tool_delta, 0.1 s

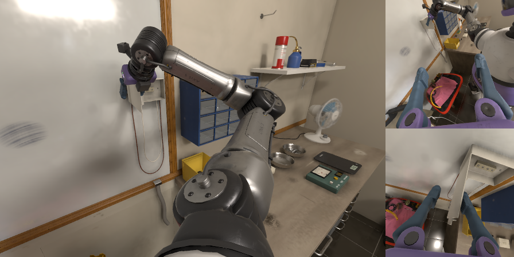R -200 106 576, -48 60 64, 80 0 60, 40. L -306 21 -129, 37 34 86, 92 -1 -39, 100. Camera 1394, 0 38 93, 100 0 0

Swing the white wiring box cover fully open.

R504481505492499507500 L500500500
